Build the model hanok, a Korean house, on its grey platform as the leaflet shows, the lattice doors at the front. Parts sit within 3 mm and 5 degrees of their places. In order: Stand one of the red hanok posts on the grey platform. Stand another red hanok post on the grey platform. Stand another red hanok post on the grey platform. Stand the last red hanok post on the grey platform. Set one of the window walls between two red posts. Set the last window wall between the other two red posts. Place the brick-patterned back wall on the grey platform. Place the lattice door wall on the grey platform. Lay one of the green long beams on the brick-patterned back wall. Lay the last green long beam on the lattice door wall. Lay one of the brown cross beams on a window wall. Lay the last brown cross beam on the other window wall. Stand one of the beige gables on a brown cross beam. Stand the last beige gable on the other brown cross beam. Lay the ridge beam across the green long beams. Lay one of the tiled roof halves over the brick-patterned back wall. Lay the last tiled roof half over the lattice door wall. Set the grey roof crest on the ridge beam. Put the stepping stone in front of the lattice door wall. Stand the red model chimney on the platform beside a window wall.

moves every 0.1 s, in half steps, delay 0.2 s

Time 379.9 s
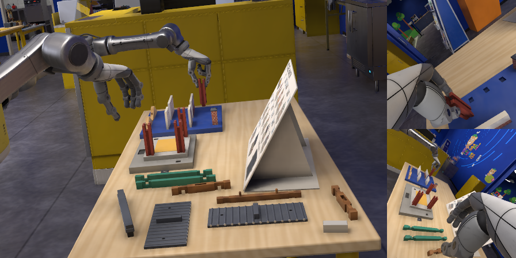C516 R450575570515596523553472580040t514523634i525579635m506579636r489580631e362565493 L498606778500600500400500504005t516466634i518437635m507451567r489454560e385560780

L464430427
L459444415500498500500
L454468406
L453486401499498502500e487484504
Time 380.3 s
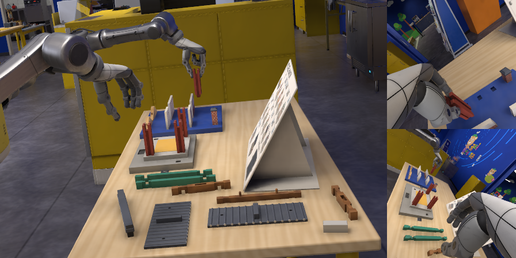C516 R450575570515596523553472580040t514523634i525579635m506579636r489580631e362565493 L493593767500600500400500503005t516466634i518437635m507451567r489454560e381555782

L454496399e493486501
L452502398500498500500
L451510400
L451516400497498501500
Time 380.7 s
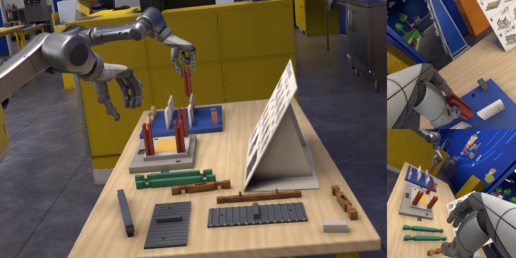C516 R450575570515596523553472580040t514523634i525579635m506579636r489580631e362565494 L484589747501600500400501501005t516465634i518437635m507451567r489454560e377551783

L453522401497498501500
L453524401499498502500
L453524401499498502500e533504479
L453522401e537504477
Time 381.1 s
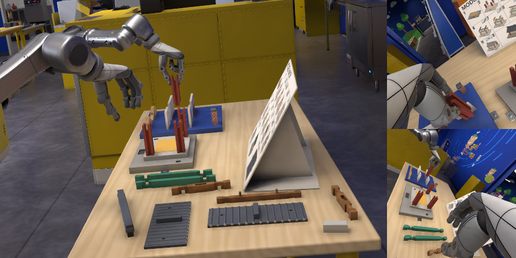C516 R450575570515596523553472580040t514523634i525579635m506579636r489580631e362565494 L474592725501600500400501499005t516465633i518437635m507451567r489454560e378552782

L453522401500498500500e544506471
L454524403
L456528407499498502500
L461532419
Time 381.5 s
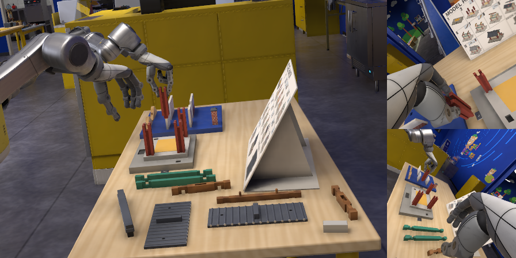C516 R450575570515596523553472580040t514523634i525579635m506579636r489580631e362565494 L464597704501600501400501497005t516465633i518437635m507451567r489454560e386553778

L473536448
L485534476
L494520495
L497506501
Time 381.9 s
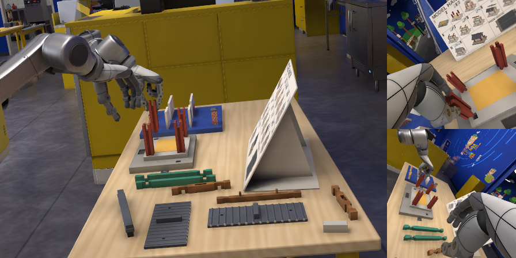C516 R450575570515596523553472580040t514523634i525579635m506579636r489580631e362565494 L456604688501600501400501496005t516465633i518437635m507451567r489454560e396556770

hold
hold
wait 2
L498498504
hold
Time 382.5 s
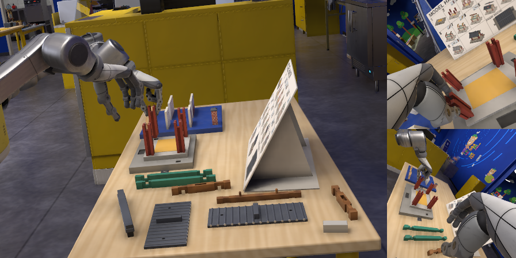C516 R450575570515596523553472580040t514523634i525579635m506579636r489580631e362565494 L455607687500600500400500496005t516465633i518437635m507451567r489454560e397558770

L499500502
Lt507472489
L499498502t507472489
Lt507472489
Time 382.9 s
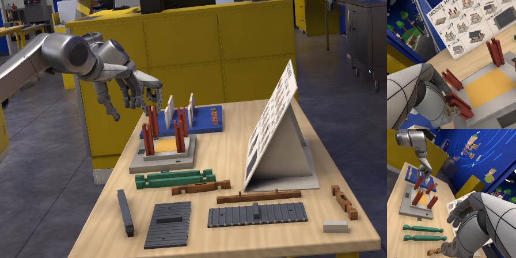C516 R450575570515596523553472580040t514523634i525579635m506579636r489580631e362565494 L456607687500600500400500496005t516465633i518437635m507451567r489454560e396558770

L498500504499498497500t507472489
L498506504t507472489
L498510504t507472489
L496514503t507472489
L497516501t507472489
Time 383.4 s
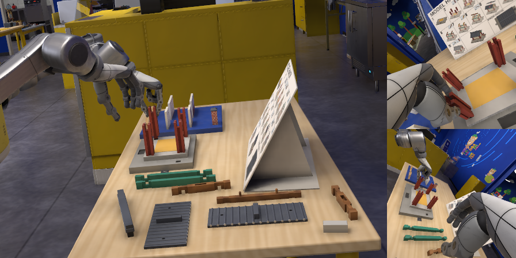C516 R450575570515596523553472580040t514523634i525579635m506579636r489580631e362565494 L456608687502600500400502495005t516465634i518437635m507451567r489454560e396559770

L497516501t508472489
L499510502t508472489
Lt508472489
Lt508472489
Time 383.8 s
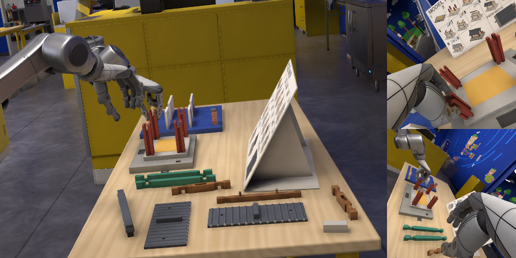C516 R450575570515596523553472580040t514523634i525579635m506579636r489580631e362565494 L456611687502600500400502496005t516465634i518437635m507451567r489454560e396561770

Lt508472489
Lt508472489
L497502501t504485495i501515494
Lt500499500i500501500
Lt500501500i500499500
hold
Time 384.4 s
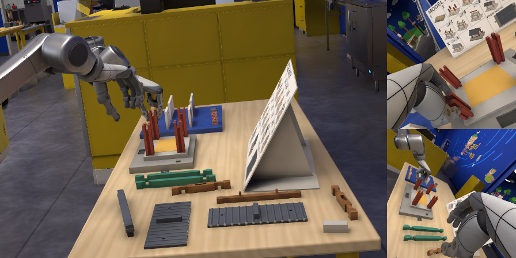C516 R450575570515596523553472580040t514523634i525579635m506579636r489580631e362565494 L456612687502600500400502496006t516466634i517437635m507451567r489454560e396561770

Lt500500499i501500500
L498500504t500500499
L499496502t499504500i500496500m500500501r500500501
Lt499508500i499490499m500501506r500502505
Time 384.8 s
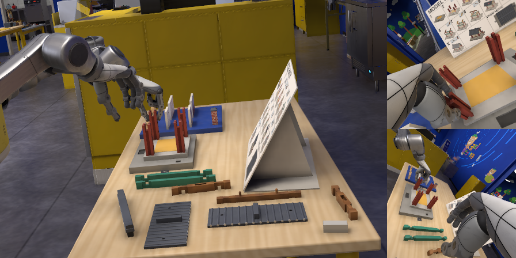C516 R450575570515596523553472580040t514523634i525579635m506579636r489580631e362565494 L456612687502600500400502496009t516468633i518434636m507451567r489454560e397562770

L497494501t498512501i498485499r500503507
Lt499508501i499490500m500500506r500503507
L497484501t500503500i499496500m499500506r500501506
L497466501t500499500m499500506e498478499
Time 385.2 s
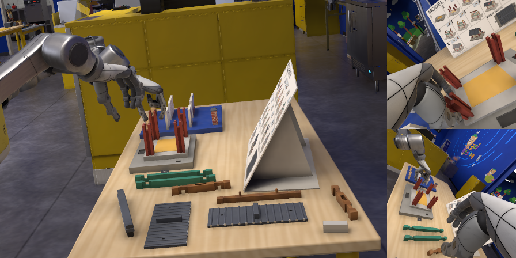C516 R450575570515596523553472580040t514523634i525579635m506579636r489580631e362565494 L456611687501600500400501496024t514478634i517422635m507452573r489456566e396561770

L502444510m500501505r500499503e490460502
L507426526m500500502
L511438553500502500500m500500501
L515476583500504500500
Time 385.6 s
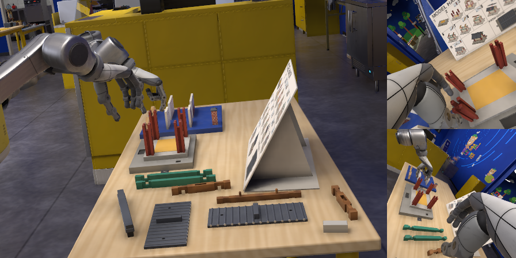C516 R450575570515596523553472580040t514523634i525579635m506579636r489580631e362565494 L456603689502600500400502496025t514478634i517420635m507453580r489456571e395556771

L518506604500504500500
L515516609500504500500
L512516610500506500500
L510516609500506500500e430496538
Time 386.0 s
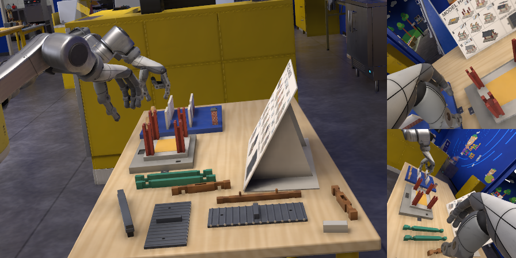C516 R450575570515596523553472580040t514523634i525579635m506579636r489580631e362565494 L460599706501600500400501498025t514478634i516420635m507453580r489456571e384553779

L510518607500504500500
L511524600500504500500
L507530578
L502534544500502500500
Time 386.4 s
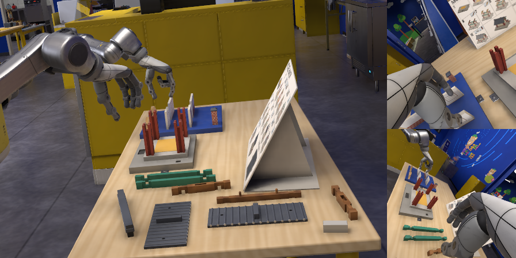C516 R450575570515596523553472580040t514523634i525579635m506579636r489580631e362565494 L463603729501600500400501502025t514478634i516420635m507453580r489456571e369553787

L499526515
L499512502
hold
hold
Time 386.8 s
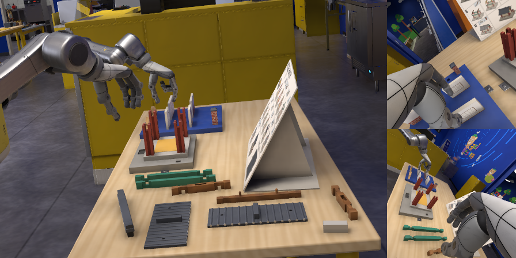C516 R450575570515596523553472580040t514523634i525579635m506579636r489580631e362566494 L464609738500600500400500504025t514478634i516420635m507453580r489456571e364555790

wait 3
L498498499
hold
hold
L496510498t500498500
L496524498t501495500i500504500
L498542499
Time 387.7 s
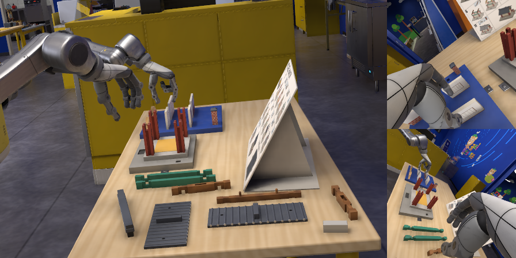C516 R450575570515596523553472580040t514523634i525579635m506579636r489580631e362565494 L464609737500600500400500504025t514478634i516420635m507453580r489456571e364555790

L498552499t501496500i500504500
L497546501t501496500i500504500
L497532501i500504500
L498516499t501496500i500504500
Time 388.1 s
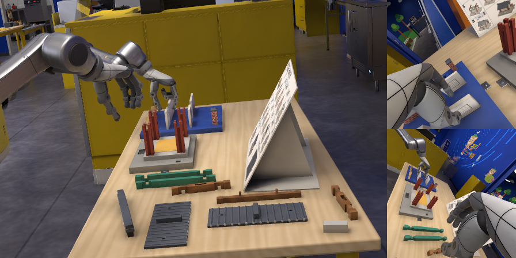C516 R450575570515596523553472580040t514523634i525579635m506579636r489580631e362565494 L464617737500600500400500504019t515473634i517424635m507453580r489456571e365558790

Lt501496500i500504500
Li500504500
Lt501497500i500504500
L497498501t501496500i500504500
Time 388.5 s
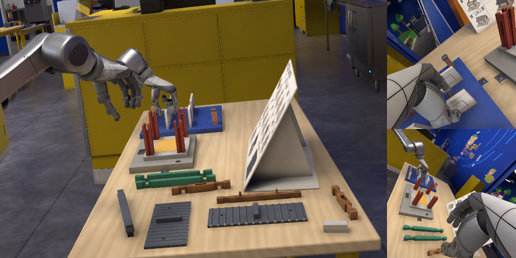C516 R450575570515596523553472580040t514523634i525579635m506579636r489580631e362565494 L464622737500600500400500504012t515469634i517428635m507453580r489456571e366561791

Li500504500
Lt501496500i500505500
Lt501497500i500505500
Lt500497500i500505500
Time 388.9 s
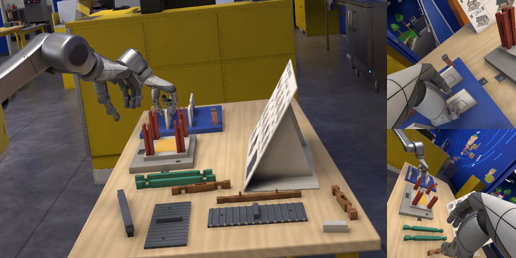C516 R450575570515596523553472580040t514523634i525579635m506579636r489580631e362565494 L463622737500600500400500504006t516465634i517433635m507453580r489456571e365561791

Lt500497500i500505500
Lt501497500i501505500
L498496499t500501500
L498490499t501490497i502511496m500500499r500500499
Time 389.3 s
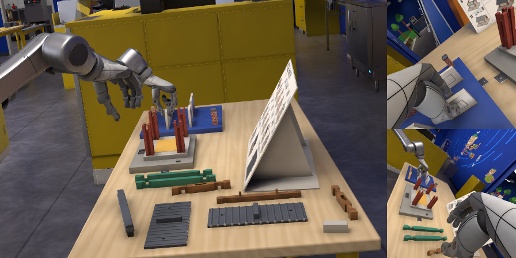C516 R450575570515596523553472580040t514523634i525579635m506579636r489580631e362565494 L463622737500600500400500504000t517461634i517439636m507453580r489456571e365561791

L497480501t503478491i504521490m500500496r500500497
L497470501t504468486i505528485
L498464499t504470486m500500497r500500497
L500466500t504470487m500500497r500500497
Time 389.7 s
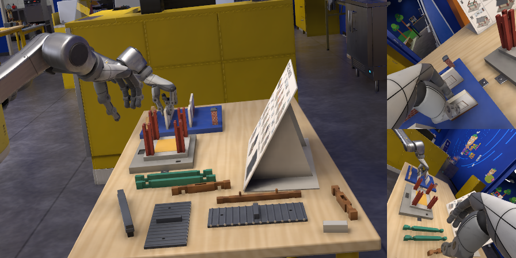C516 R450575570515596523553472580040t514523634i525579635m506579636r489580631e362565494 L463620737500600500400500504000t517461634i518442635m507453579r489456570e365560791

L499474502t503471487m500500497r500500497
L497484501t503471487m500500497r500499497
Lt503471487m500500497r500499497
Lt503471487m500500497r500499497
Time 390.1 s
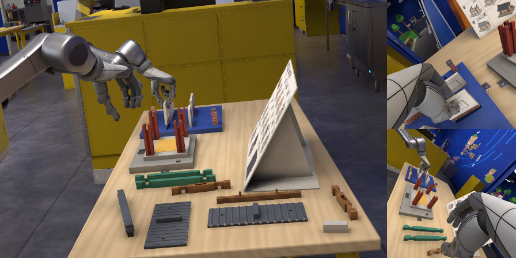C516 R450575570515596523553472580040t514523634i525579635m506579636r489580631e362565494 L464614737500600500400500504000t517459634i518442635m507452574r489456566e365557790

Lt504471487m500500497r500499497
L498496499t504471487m500500497r500499497
L498486495500502500500t504471487m500499497r500499498
L499472484500508500500t504471487e507486495
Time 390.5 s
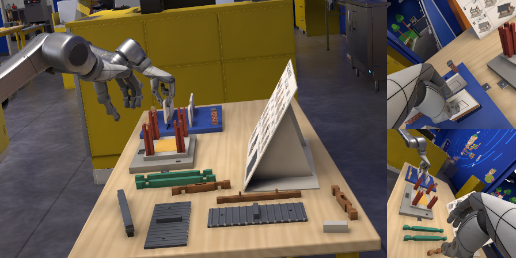C516 R450575570515596523553472580040t514523634i525579635m506579636r489580631e362565494 L463613737500600500400500504000t517459634i518442635m507452571r489455562e365557790

L500460462500520500500t504471487e516482490
L500450439498528499500t504471487
L501446428498534499500t504471487
L501444424500536500500t504471487
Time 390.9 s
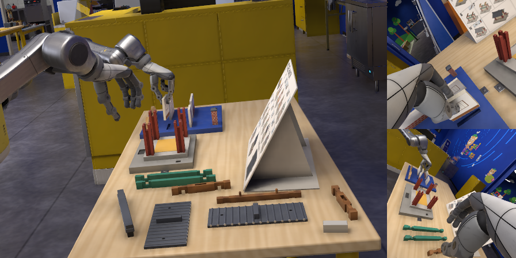C516 R450575570515596523553472580040t514523634i525579635m506579636r489580631e362565494 L464608733500600500401500511000t517459634i518442635m507451568r489454560e366555789

L501444426500536500500t504471487
L499442425497536501500t504471487
L501442426497538501500t504471487
L501444424498538499500t504471487
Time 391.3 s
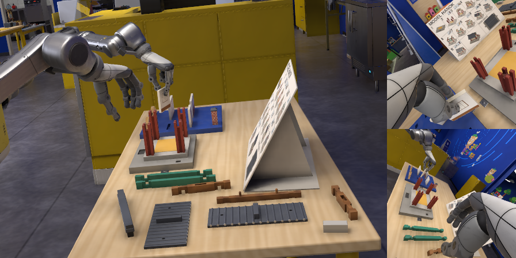C516 R450575570515596523553472580040t514523634i525579635m506579636r489580631e362565494 L464597717501600500407501536000t517459634i518442635m507451568r489454560e373552785

L501454424498536499500t504471487e547484466
L501464426498536499500t504471487
L501474426498536499500t504471487
L501484426498536499500t504471487
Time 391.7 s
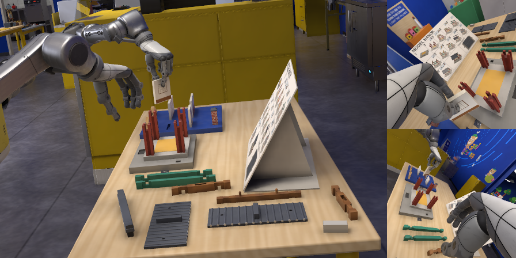C516 R450575570515596523553472580040t514523634i525579635m506579636r489580631e362565494 L465586701500600499420501560000t517459634i518442635m507451568r489454560e382548779

L501494426498536499500t504471487
L501498426498536499500t504471487
L501500426498536499500t504471487
L501500426498536499500t505471487e549508449
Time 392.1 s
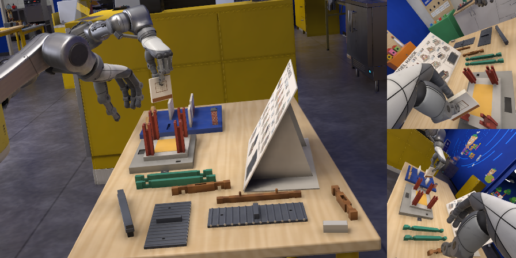C516 R450575570515596523553472580040t514523634i525579635m506579636r489580631e362565493 L465582684500600498439502579000t517459634i518442635m507451568r489454560e393548771

L500502428498536499500t505471486
L498500427498536499500t505471486
L501500426498536499500t505471487
L501500426498536499500t505471487
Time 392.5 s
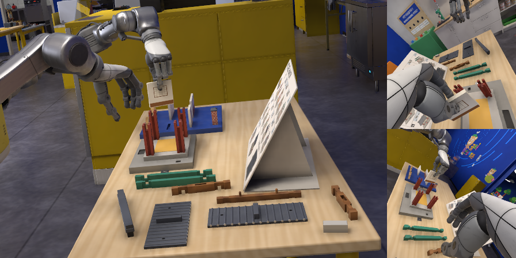C516 R450575570515596523553472580040t514523634i525579635m506579636r489580631e362565494 L465583668500600497463502593000t517459634i518442635m507451568r489454560e403550760

L500506430498534499500t505471487
L499514436496530498500t505471487
L499524459498520499500t505471487e524516458
L498528483498510499500
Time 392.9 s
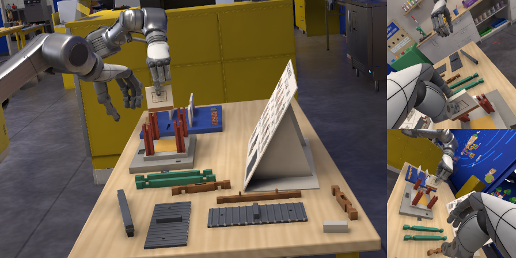C516 R450575570515596523553472580040t514523634i525579635m506579636r489580631e362565494 L466584652499600497489503599000t517459634i518442635m507451568r489454560e413554746

L496516498
hold
L497498501
hold
